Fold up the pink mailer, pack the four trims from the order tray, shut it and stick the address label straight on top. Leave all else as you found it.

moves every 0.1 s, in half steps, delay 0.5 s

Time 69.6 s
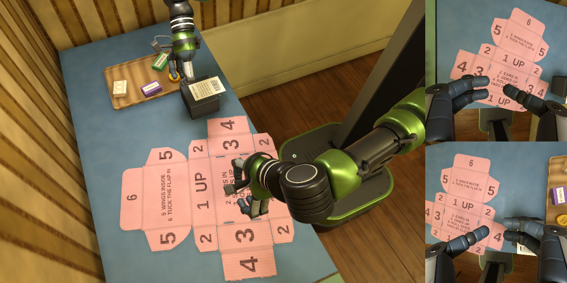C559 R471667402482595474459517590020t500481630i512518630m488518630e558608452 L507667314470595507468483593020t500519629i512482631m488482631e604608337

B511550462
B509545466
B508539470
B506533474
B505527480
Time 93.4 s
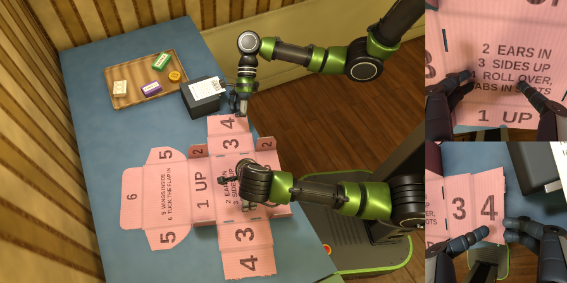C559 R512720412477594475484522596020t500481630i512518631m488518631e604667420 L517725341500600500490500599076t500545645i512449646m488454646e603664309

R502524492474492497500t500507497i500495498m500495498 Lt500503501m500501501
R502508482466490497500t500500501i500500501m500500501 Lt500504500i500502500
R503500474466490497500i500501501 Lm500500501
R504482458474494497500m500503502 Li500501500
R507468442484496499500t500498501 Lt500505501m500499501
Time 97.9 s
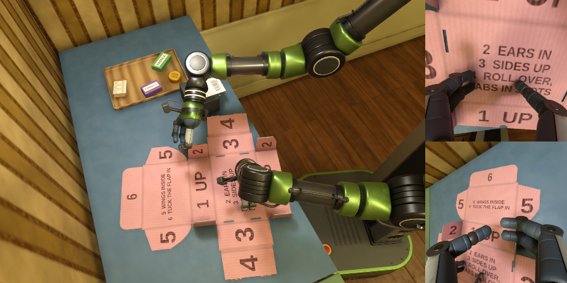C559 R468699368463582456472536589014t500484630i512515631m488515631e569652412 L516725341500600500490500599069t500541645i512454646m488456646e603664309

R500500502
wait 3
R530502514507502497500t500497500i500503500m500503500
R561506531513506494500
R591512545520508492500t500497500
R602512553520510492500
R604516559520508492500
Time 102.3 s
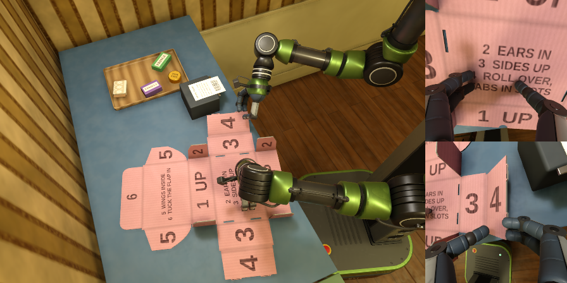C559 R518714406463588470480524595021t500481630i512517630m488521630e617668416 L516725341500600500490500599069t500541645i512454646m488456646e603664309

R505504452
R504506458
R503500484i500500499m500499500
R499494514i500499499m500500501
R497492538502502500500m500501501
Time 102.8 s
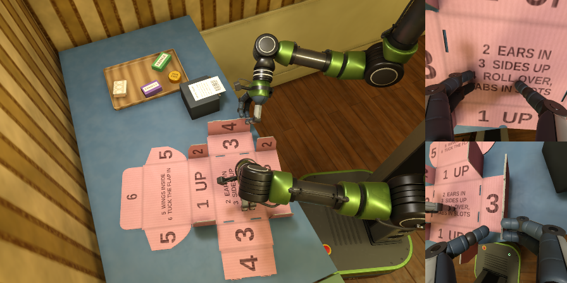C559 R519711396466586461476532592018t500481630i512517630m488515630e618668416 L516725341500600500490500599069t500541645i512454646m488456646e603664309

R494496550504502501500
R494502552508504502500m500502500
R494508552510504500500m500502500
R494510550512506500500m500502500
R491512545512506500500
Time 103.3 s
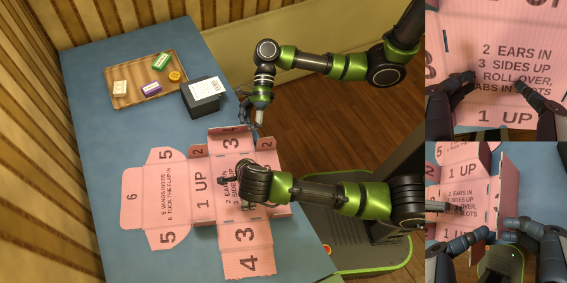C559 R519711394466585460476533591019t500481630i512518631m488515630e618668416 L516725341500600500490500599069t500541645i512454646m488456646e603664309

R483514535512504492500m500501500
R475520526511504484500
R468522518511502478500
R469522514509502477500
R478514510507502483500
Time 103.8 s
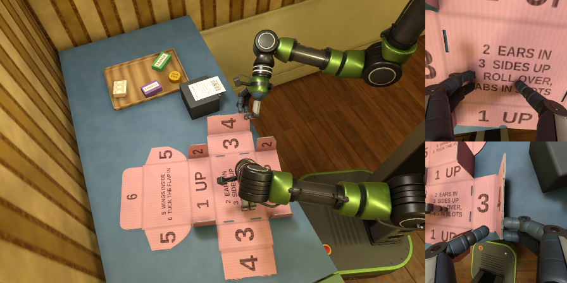C559 R518712405464588467479526594020t500481630i512518631m488517631e617668416 L516725341500600500490500599069t500541645i512454646m488456646e603664309

R489508504
hold
R500500500500500500500
hold
Rt500503500i500497500m500497500
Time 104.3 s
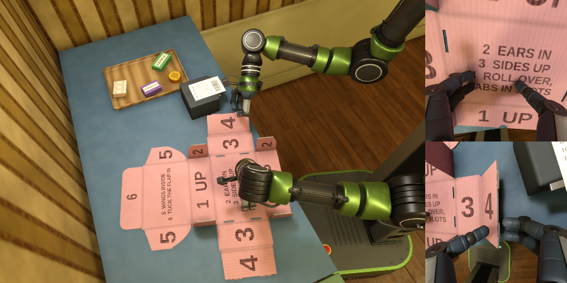C559 R512717410476594474484522596020t500481630i512518631m488518631e606667419 L516725341500600500490500599069t500541645i512454646m488456646e603664309

R500496498t500504498i500498499m500498499
R501494494498500500500t500503500i500497500m500497500
R502498490492498500500t500504498i500497499m500497499
R503508486482496498500t500499500i500500501m500500501
R503514484476494497500t500499500i500500501m500500501
R504518482474492497500t500499501
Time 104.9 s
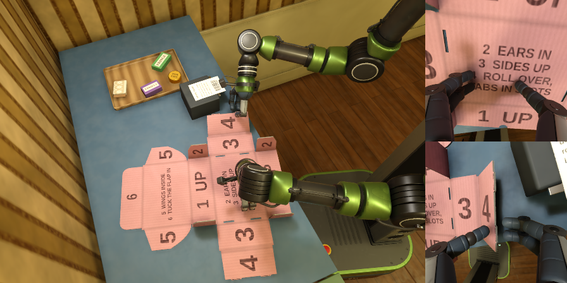C559 R512717410477594475484522596017t500483629i512517631m488516631e605667419 L516725341500600500490500599069t500541645i512454646m488456646e603664309

R503524474474492497500
R504526468472492498500i500499500
R506516460476494497500m500500499
R506500458480494498500i500499499
R504482458484496499500
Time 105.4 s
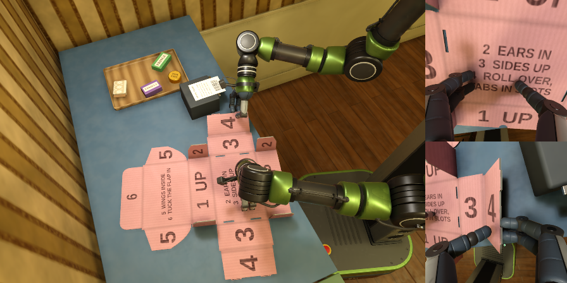C559 R512718407480591463482534592015t500484629i512516631m488515631e603666420 L516725341500600500490500599069t500541645i512454646m488456646e603664309

R503470462488496500500
R505462462492498498500
R506456460
R505452456504502501500
R506450448510504502500m500498500
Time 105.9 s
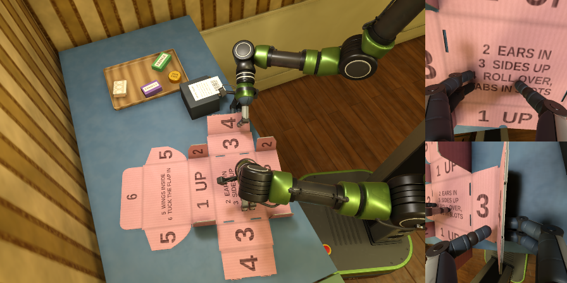C559 R513720399483583447478549584014t500484629i512515631m488515630e600666421 L516725341500600500490500599069t500541645i512454646m488456646e603664309

R506454438520506502500
R506464428526506503500m500496500
R507478422530508502500t500503498m500499500
R508492420530508504500t500506497i500498500m500498501
R507504424522508502500t500509495i500497500m500496501
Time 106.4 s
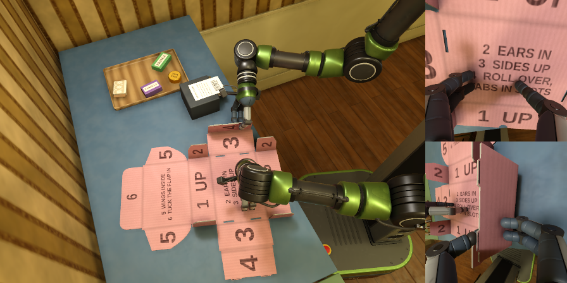C559 R514710390483583447478550584016t500483630i512515630m488518630e604667418 L516725341500600500490500599069t500541645i512454646m488456646e603664309

R506510438514506501500t500512493i500495500m500494501
R504512480502504498500t500512493
R499508526494500499500t500509495i500499502m500498503
R496506560t500506497i500501503m500500504
R493506574t500504498i500502503m500501504
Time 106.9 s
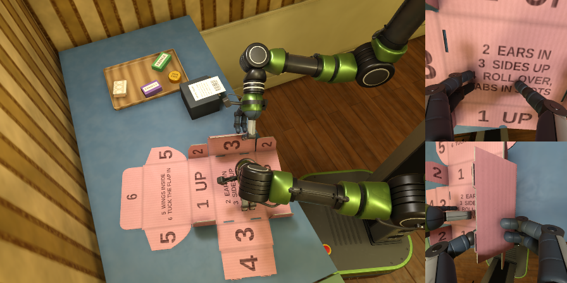C559 R515704374478592468482528594013t500484629i512512627m488516626e609667414 L516725341499600500490500599069t500541645i512454646m488456646e603664309

R494496570500502500500t500502499i500502503m500502504
R494478560506502499500t500500499i500502502m500502502
R496442540510502500500t500500501i500500501m500499500
R492420519510502502500t500495502i500502500m500499500
R465438493503502505500
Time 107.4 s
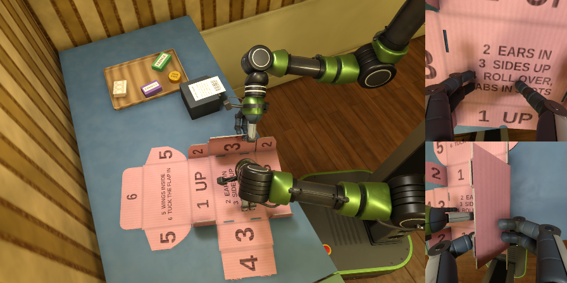C559 R515703380478592467482529594008t500488628i512511628m488514628e609668415 L516725341500600500490500599069t500542645i512454646m488456646e603664309

R434476475496500507500
R408506461492496511500
R395516455489496512500
R391518452487496514500
R391520452487496514500
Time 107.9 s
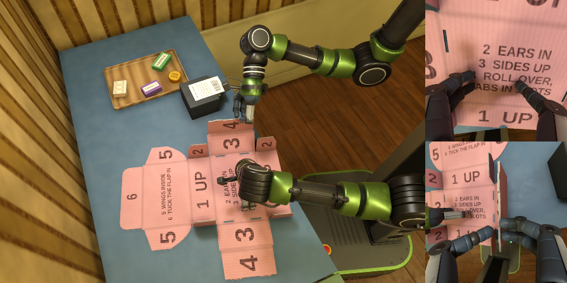C559 R512693387477593472483524596012t500485629i512514630m488515630e606667416 L516725341500600500490500599069t500542645i512454646m488456646e603664309

R391520452487496514500
R391520452487496514500
R395518453487496514500
R406516459489498514500
R436510473
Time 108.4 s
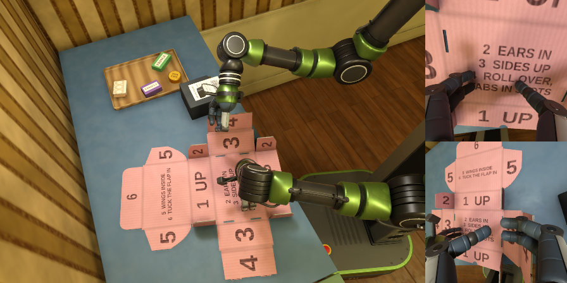C559 R490695378470588464478530593014t500484629i512515630m488515630e588662415 L516725341500600500490500599069t500542645i512454646m488456646e603664309

R470506488497500505500
R493502496
hold
hold
R496520497t500497500i500503500m500503500
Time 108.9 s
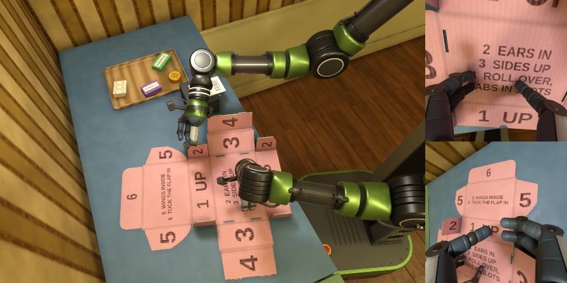C559 R468699368464582456473536589014t500484629i512515630m488515630e570653412 L516725341500600500490500599069t500542645i512454646m488456646e603664309

R491542494
R487564491498500500500m500503500
R489574492
R493574495
R500564498
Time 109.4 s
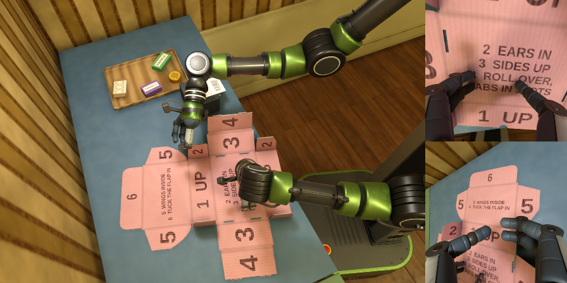C559 R467700368463582456473536589015t500483629i512515630m488515630e569652412 L516725341500600500490500599069t500542645i512454646m488456646e603664309

R508542502
R518520504
R520502502
R518490502
R518482502
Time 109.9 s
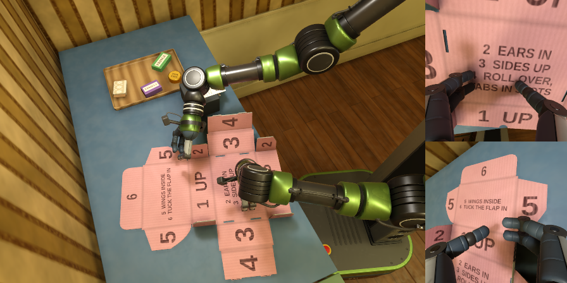C559 R466716366463581455472537589020t500481629i512518630m488518631e563647411 L516725341500600500490500599069t500542645i512454646m488456646e603664309

R522476500
R533472500502500500500
R541468500504502501500
R551468500504502503500
R559472500504504503500
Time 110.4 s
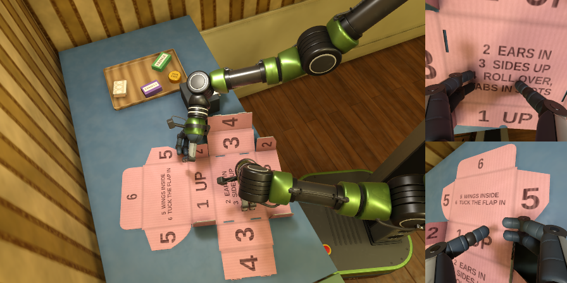C559 R469715366463581455473537589020t500481629i512518630m488518631e567651412 L516725341500600500490500599069t500542645i512454646m488456646e603664309

R567480499503504505500
R571490500505504507500
R573500500504504509500
R571510500502504511500
R565520501502504513500
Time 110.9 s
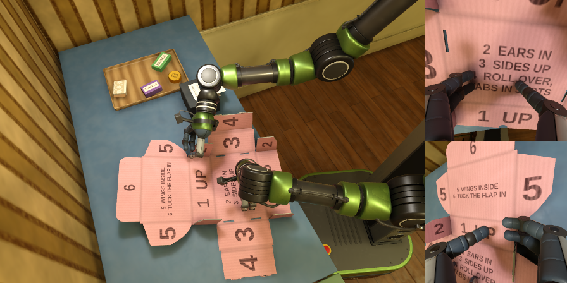C559 R477708367460581457472534590020t500481629i512518630m488519631e579658412 L517725341500600500490500600070t500542645i512454646m488456646e603664309

R556526503501504515500
R544528503501504515500
R528526503m500505503
R496508501501500494500m500506504
R459488500500498478500m500508505
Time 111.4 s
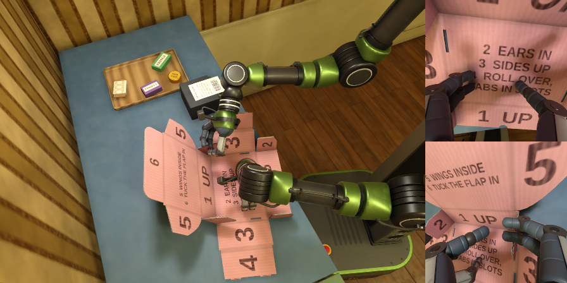C559 R491706367453579461472528592018t500481629i512518630m488515629e598665413 L517725341500600500490500600070t500542645i512454646m488456646e603664309

R429478498497498475500m500508506
R423476499496498481500m500508505
R467466500496500499500m500507504
R524454501499502514500
R577450503m500501501
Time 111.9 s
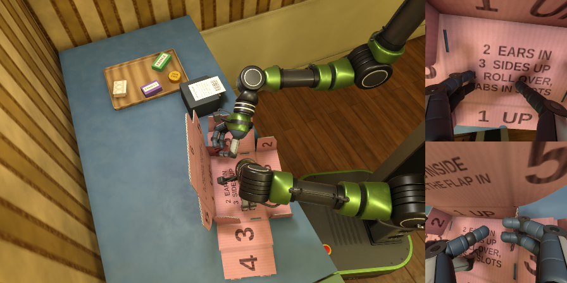C559 R494707367451579463473526593018t500481629i512518630m488515628e602666413 L517725341499600500490500600070t500542645i512454646m488456646e603664309

R603458506499502506500m500497499
R608478509496498487500m500496497
R609498514495498473500m500496497
R607510515493496462500
R609514516494496458500
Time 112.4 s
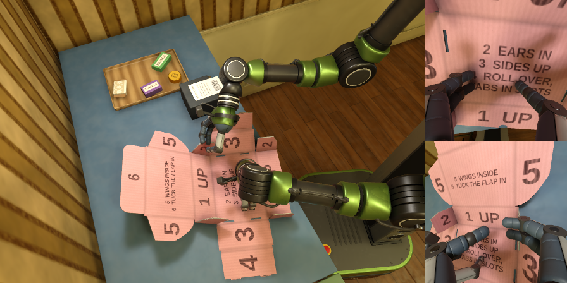C559 R491699367453580463474528592022t500481629i512518630m488523634e599666413 L517725341500600500490500600070t500542645i512454646m488456646e603664309

R609514516494496456500m500499500
R609514516494496456500
R609516518494496456500
R607516515494496456500
R603516516494496458500
